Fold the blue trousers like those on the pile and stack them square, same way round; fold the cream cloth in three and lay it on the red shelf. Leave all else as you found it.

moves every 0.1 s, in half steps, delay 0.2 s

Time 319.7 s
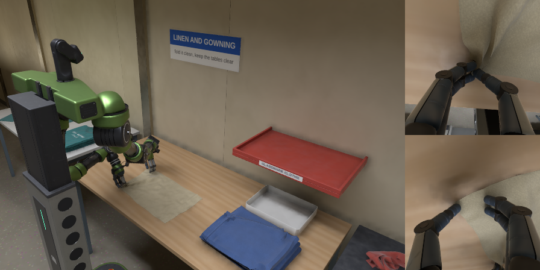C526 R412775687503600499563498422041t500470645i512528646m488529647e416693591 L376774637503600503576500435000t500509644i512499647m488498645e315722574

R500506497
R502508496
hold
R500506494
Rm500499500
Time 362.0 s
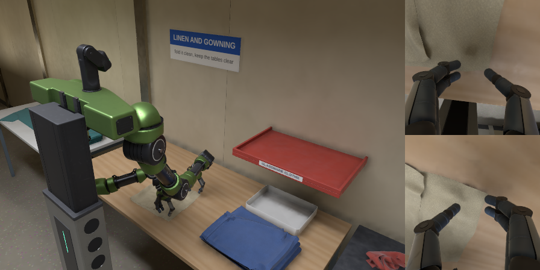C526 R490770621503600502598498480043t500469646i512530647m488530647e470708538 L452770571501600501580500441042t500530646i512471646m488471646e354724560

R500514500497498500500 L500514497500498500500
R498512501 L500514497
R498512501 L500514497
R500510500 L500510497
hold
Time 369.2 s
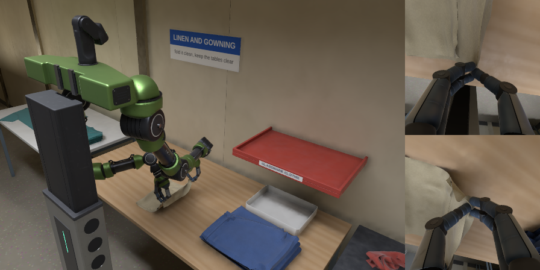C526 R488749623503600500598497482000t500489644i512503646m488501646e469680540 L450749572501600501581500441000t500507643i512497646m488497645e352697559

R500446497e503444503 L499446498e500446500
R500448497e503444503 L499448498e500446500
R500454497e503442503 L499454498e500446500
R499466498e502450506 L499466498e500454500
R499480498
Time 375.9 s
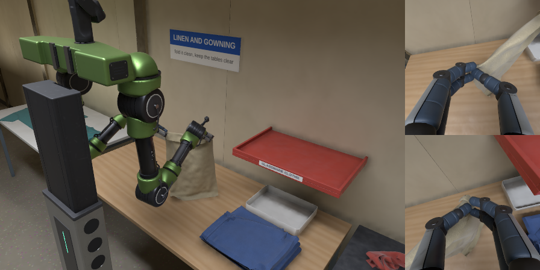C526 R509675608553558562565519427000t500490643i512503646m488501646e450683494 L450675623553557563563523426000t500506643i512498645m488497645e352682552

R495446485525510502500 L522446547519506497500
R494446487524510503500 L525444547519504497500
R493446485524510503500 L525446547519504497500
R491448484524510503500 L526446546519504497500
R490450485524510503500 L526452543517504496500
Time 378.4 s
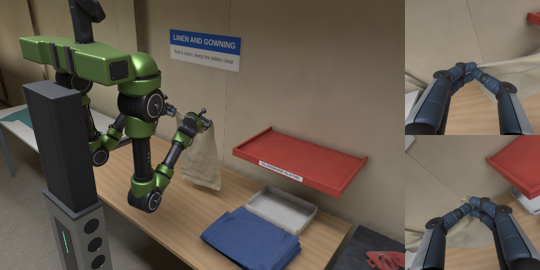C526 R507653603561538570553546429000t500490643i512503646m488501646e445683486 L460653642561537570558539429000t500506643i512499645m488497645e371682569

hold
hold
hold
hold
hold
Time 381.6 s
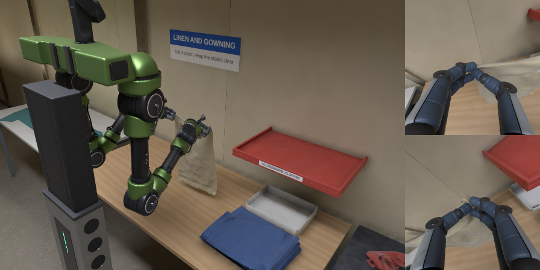C526 R505664601560540570553545428000t500490643i512503646m488501646e441682479 L459660640560540569560535428000t500506643i512499645m488497645e366683564

R473534468493500504500 L473530468489496499500
R470530465493500504500 L472528464489496499500
R469528463493500504500 L469528463490496498500
R469526463493500504500 L469528463490496498500
R470528465494498505500 L469528463490496498500m500517490
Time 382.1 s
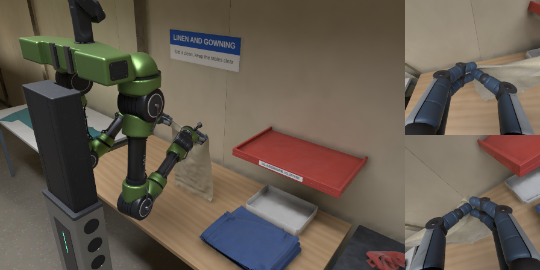C526 R500672595558545568552543426000t500490643i512503646m488501646e437680471 L454667635558545568563528427000t500506643i512498645m488497645e358683557

R470530465494498505500 L470530465489496499500
R471532466493498504500 L470532465489496499500
R471532466493500504500 L470534465489494499500
R471534466493500504500 L471534466489494499500
R471534466493500504500 L471534466489494499500
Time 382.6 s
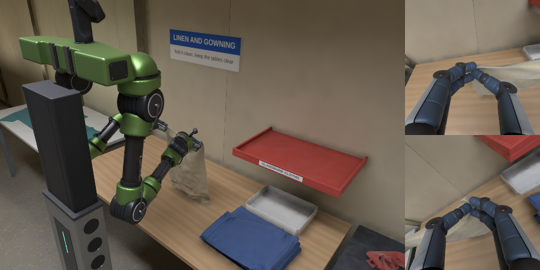C526 R494679588556550566552541425000t500490643i512503646m488501646e433678462 L447673628556550566565522427000t500506643i512498645m488497645e350681548

R471534466493498504500 L471532466489494499500
R473534468493498504500 L471534466489496499500
R473534468493498504500 L471534466489496499500
R473534468493498504500 L471536469487496500500
R473534468491498505500 L473534468487494500500
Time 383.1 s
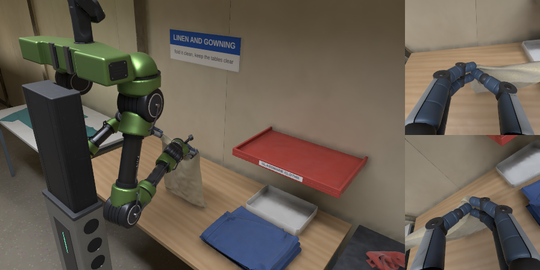C526 R489686581554555563551538423000t500490643i512503646m488501646e431674454 L442681621554555564568516428000t500506643i512498645m488497645e342678540

R473534468491498505500 L473534468489494499500
R474536470491500505500 L473534468489494499500
R474536470493500504500 L473536468490494501500
R473536468493498504500 L473536468488496502500
R474534467493498504500 L473536468488496502500
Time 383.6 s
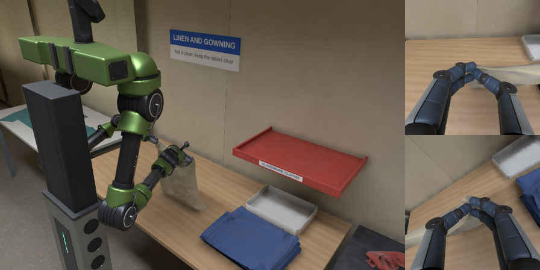C526 R483694575552560561551535421000t500490643i512503646m488501646e430670447 L436688614552560561571510430000t500506643i512498645m488498645e334673533

R474536467491498505500 L471534469488496502500
R474534470491498505500 L473534471490494501500
R477534473493498504500 L475532471490494501500
R479530476493498504500 L478530474490496501500
R482526479 L482524479493496501500
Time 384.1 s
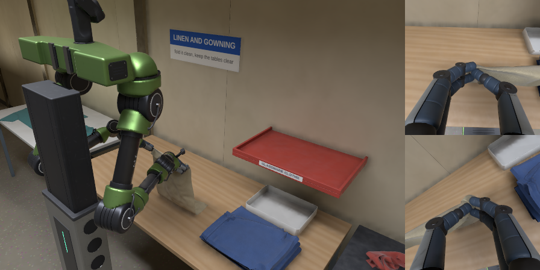C526 R477701568549565558551532420000t500490643i512503646m488501646e430667440 L430696607549565558573505432000t500506643i512498645m488498645e328669528

R486518483494500502500 L486518486494498500500
L489512491
R496506495 L495506497
hold
hold
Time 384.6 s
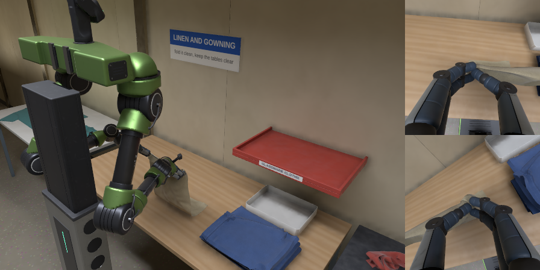C526 R474705564548568555551530419000t500490643i512503646m488501646e431665437 L427700604548568555574502433000t500506643i512498645m488498645e325666525

hold
hold
L500500500
hold
hold
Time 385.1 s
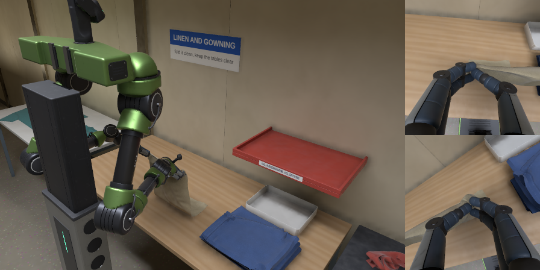C526 R474706564548568555551530419000t500490643i512503646m488501646e431665437 L427700604548568555574502433000t500506643i512498645m488498645e325666525

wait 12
R499506498 L499506498498498501500
R496512495 L497512497
R495524494498498501500 L496524495
R495532494496498501500 L493532495497498503500
R497538497494498502500 L496538498494498502500
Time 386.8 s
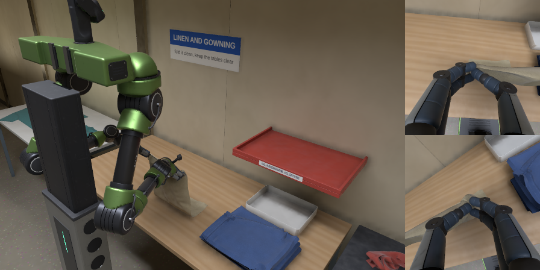C526 R474707564548568555551530419000t500490643i512503646m488501646e432665437 L427701603547569555575502433000t500506643i512498645m488498645e324666525

R501540502493498504500 L500542503491498502500
R510536512 L512534514491496502500
R519526523495498504500 L522526526493496501500
R527516532495500504500 L530516535494496500500
R530510535 L532512541494496500500
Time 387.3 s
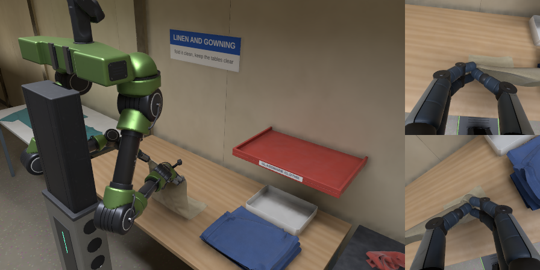C526 R474715564546571553551528419000t500490643i512503646m488501646e430667441 L427709604545572553576501435000t500506643i512498645m488498645e327668527

R531508537497500503500 L532508541
R531508534497500503500 L534508540496498501500
R531510534496500501500 L532508538496498501500
R531510534494500502500 L532510538494496502500
R530512535495500504500 L532512538494496502500
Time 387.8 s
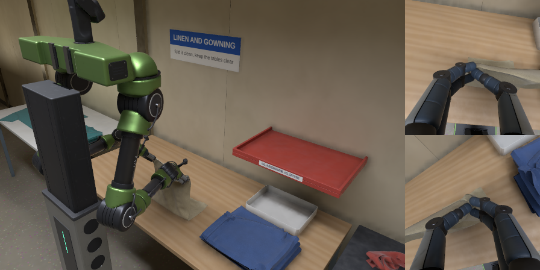C526 R480717571544573552551527418000t500490643i512503646m488501646e430672451 L434712612544573552577499436000t500506643i512498645m488498644e336674534

R530512535495500504500 L532512538493496501500
R529512534495500504500 L531514537493498501500
R529512534495500504500 L530512538493498501500
R530512532495500504500 L530514538494496502500
R530514532495500504500 L531514537494496502500
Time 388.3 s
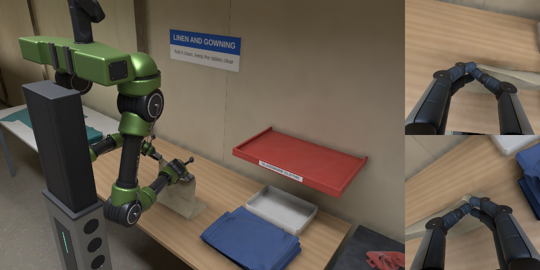C526 R486720579542576549550525417000t500490643i512503646m488501646e432677461 L441715620542576549578497438000t500506643i512498646m488498644e344679542

R530514532 L531514537494496502500
R529514534495500504500 L531514537
R529514534 L530516535496496501500
R527516532495500504500 L530518535494496502500
R526518530495500504500 L530518535493496501500
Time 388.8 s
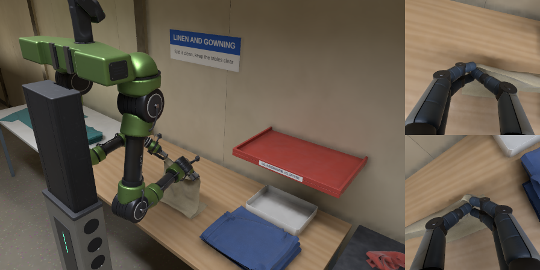C526 R493723586540579547550524417000t500490643i512503646m488501646e437680471 L447718627540579547580496440000t500506643i512498646m488498644e352681550

R527518529495500504500 L530520535493496501500
R527520529495500504500 L527522535493496501500
R527520529494500505500 L526524533493496504500
R525522529494500505500 L524524532493496504500
R523524527494500505500 L526526530493496504500
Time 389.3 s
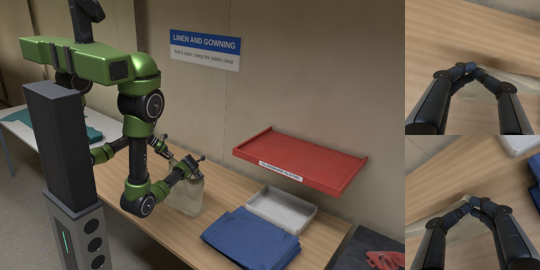C526 R498727593538581544549523416000t500490643i512503646m488501646e442682481 L454723635537582544581494442000t500506643i512498646m488498644e360683558

R522526526494500505500 L526528530491496502500
R524528525494500505500 L525528529491494502500
R522526523494500505500 L521528527
R520524520495500504500 L519526523494496502500
R513520515495500504500 L516522518494496502500
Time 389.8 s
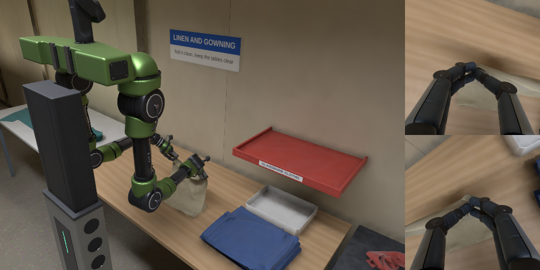C526 R504733599534585540548521415000t500490643i512503646m488501646e447683489 L459729641534585540583492445000t500506643i512498646m488498644e367683566

R509514511 L512516514
R505508506
hold
hold
L497498500
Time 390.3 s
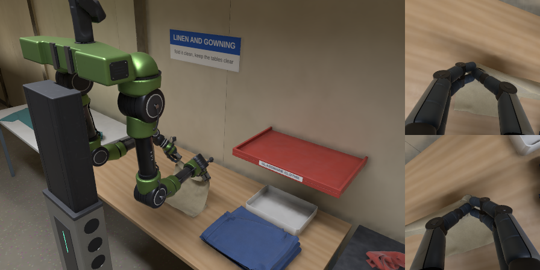C526 R506736602532586538548520414000t500490643i512503646m488501646e450683493 L462733645532587538585492447000t500506643i512498646m488498644e371682570

hold
hold
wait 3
R495494491 L494494492
R491490487500500497500 L488488486502500499500
R483484480502500496500 L481482477503502497500
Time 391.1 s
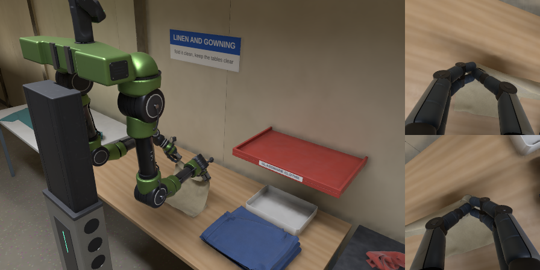C526 R506736602532586538548520414000t500490643i512503646m488501646e449683493 L462733645532587538585492447000t500506643i512498646m488498644e370682569

R478478474505500496500 L474476472506502498500
R473472468505500496500 L467470465507504496500
R469470463506500495500 L463468460507504496500
R468468462505500493500 L464464457507504496500
R468466462505500493500 L464464457507502496500
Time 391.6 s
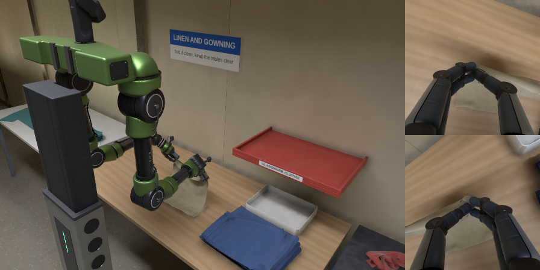C526 R503733598534585540548521415000t500490643i512503646m488501646e445683486 L458729640534585540584492446000t500506643i512498646m488498644e364683563

R468466462506500495500 L464462457507502496500
R469466461506500495500 L462464459507504496500
R469464461506500495500 L462462459507504496500
R469462463506500495500 L462462459507504496500
R469462463506500495500 L465460459507504496500
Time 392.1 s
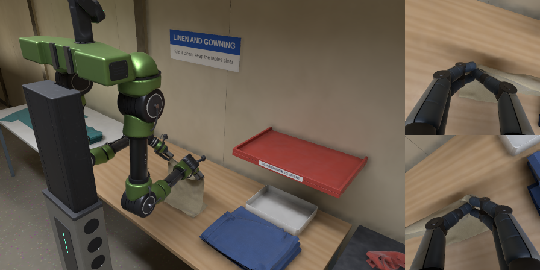C526 R496726590538582543549522416000t500490643i512503646m488501646e439681476 L451721632538582544582493443000t500506643i512498646m488498644e355682553

R469462463506500495500 L466458460509504498500
R469460463506500495500 L468456462509504498500
R470460465506500495500 L468456462509504498500
R472460464508500494500 L466458460509504498500
R470460462508500494500 L465460459509504498500
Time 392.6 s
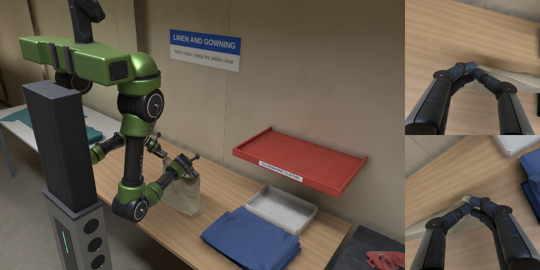C526 R490718583541578547550524417000t500490643i512503646m488501646e434678465 L444713624540578547580495440000t500506643i512498646m488498644e347680545

R468462462506498492500 L465462459510506497500
R466466460505500493500 L464464457510506497500
R465470459506500495500 L461468457510504497500
R464474457506500495500 L460472456509504498500
R462480456508500494500 L458478454509504498500
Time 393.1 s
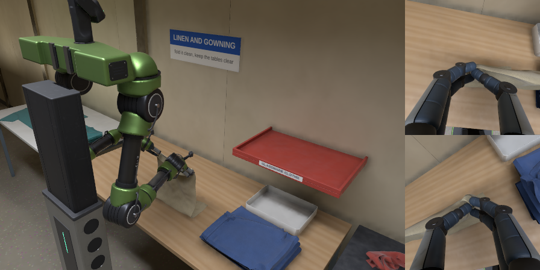C526 R483710575544574550551526418000t500490643i512503646m488501646e430674453 L437705615544574551578497437000t500506643i512498645m488498644e338675536

R461484454508500494500 L460482453509504498500
R464496457 L462494456509504498500
R469504461503500497500 L468504462
R475514471 L475514471503504500500
R483516480 L483516480
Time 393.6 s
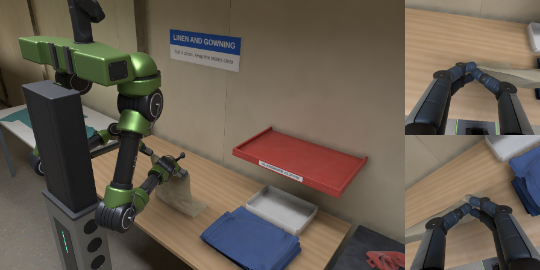C526 R476706566547570554552528419000t500490643i512503646m488501646e430666440 L429701606546570554576500435000t500506643i512498645m488498645e327668527

R491514489 L489512491501502502500
hold
hold
hold
hold
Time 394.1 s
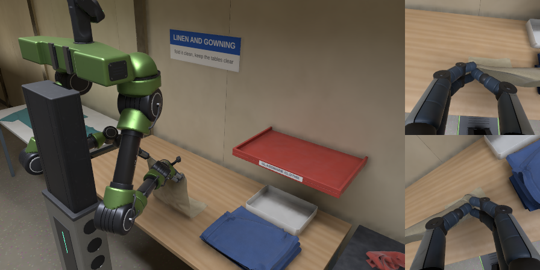C526 R473709563547570554552528419000t500490643i512503646m488501646e432664436 L426703602547570554575501434000t500506643i512498645m488498645e324665524

hold
L500500500
hold
hold
L500502500
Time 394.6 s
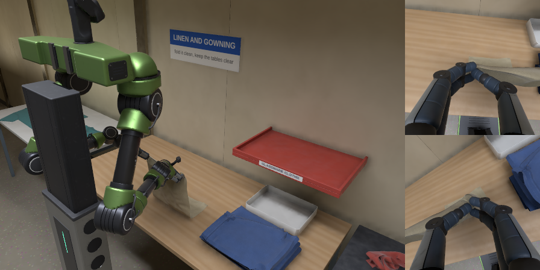C526 R473709563547570554552528419000t500490643i512503646m488501646e432664436 L426703602547570554575502434000t500506643i512498645m488498645e324665524

R500506500 L499506498
R499512498 L497514497
R497524497 L497522497
R496530498 L497530497497498500500
R498538501498500501500 L500538500
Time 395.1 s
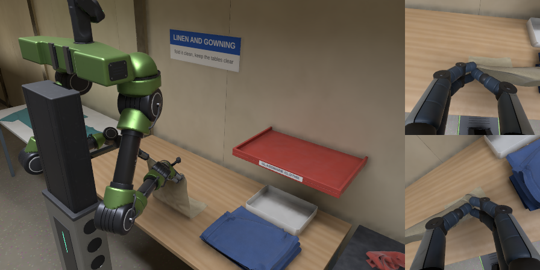C526 R473711563547570554552528419000t500490643i512503646m488501646e432664436 L425705602547570554575501434000t500506643i512498645m488498645e324665524

R502540506498500504500 L504540505496498501500
R512534514495500504500 L513534515494498502500
R519524523495500504500 L521524527493496501500
R526516530495500504500 L527516535493496501500
R530512535 L530512538
